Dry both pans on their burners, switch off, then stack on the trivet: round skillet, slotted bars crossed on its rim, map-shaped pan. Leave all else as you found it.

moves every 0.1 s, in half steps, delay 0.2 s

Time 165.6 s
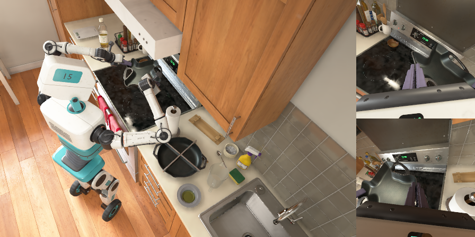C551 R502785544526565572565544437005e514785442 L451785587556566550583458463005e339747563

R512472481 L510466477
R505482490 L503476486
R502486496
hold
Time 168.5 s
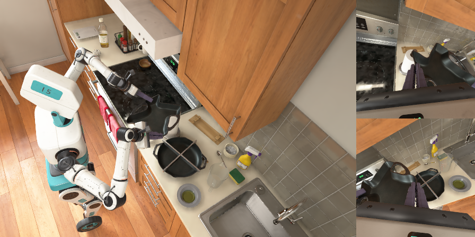C551 R510778436562565544518543412005e461784351 L493778501575565510547458422005e389743547

R501500494500500500500 L499498494500500500500
R505506486 L505504486
R514512475 L516512475
R523518466500502496500 L525518468500502496500
R532532457 L534530457
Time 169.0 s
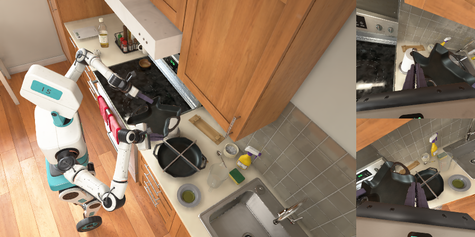C551 R512780435561565544518543412005e460785349 L494780499574566510548458423005e390743546

R541542450 L543540450
R545550446 L549548448500502498500
R547552450500504498500 L551550450
R546554458 L552552459
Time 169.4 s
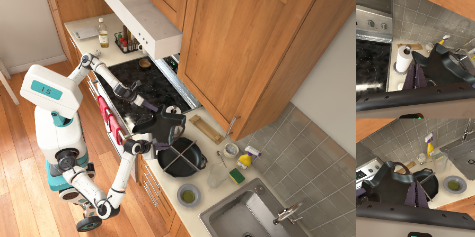C551 R520789425562565544518544412005e455790342 L503790490574566510547458422005e399746539

R548554462 L551556465498504498500
R549558468500504500500 L553558471e542536462
R551560475 L555560475e540540462
R550562483 L554562483500502496500e537546467
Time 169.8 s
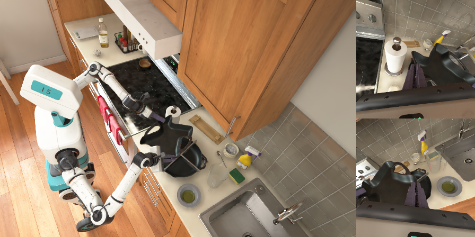C551 R532803416562565543516544411005e449795335 L515803481574566508546458422005e410753529

R549564490 L553564493500502496500e535550473
R548566500500504498500 L552564503e530552477
R545564508 L549562509500502498500e528554479
R541562510 L543560512e524554484
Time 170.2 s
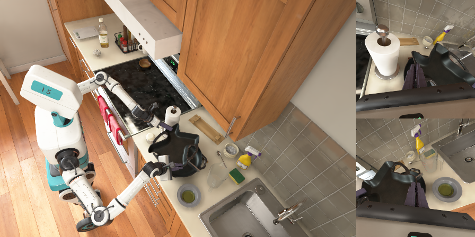C551 R544819413562565543515544411005e449799335 L528819478575566508545458421005e419763522

R533556511 L535556511500502496500e519550488
R523550510 L525550510e513538489
R513542509 L515540509
R506530505500502498500 L506528505
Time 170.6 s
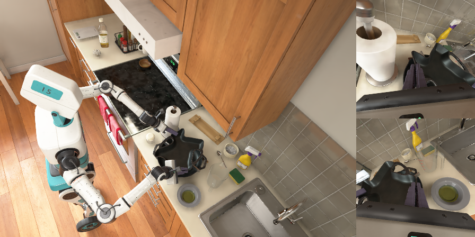C551 R553834415563565542514544411005e452803339 L538834481575566507544458421005e425776517

R498520502 L500520502
R496512500 L496512500
R496508500 L496506500
R496510500 L496504500500502498500
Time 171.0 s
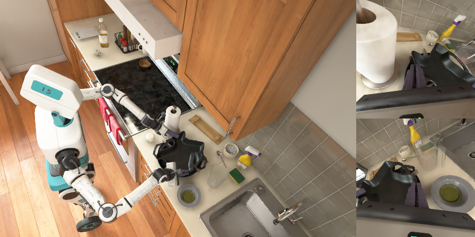C551 R555842416564565542514544411005e453806341 L540842482575566507544458421005e426781516

R496510500 L496506500
hold
hold
R498496500500500500500 L498496500500500500500
hold
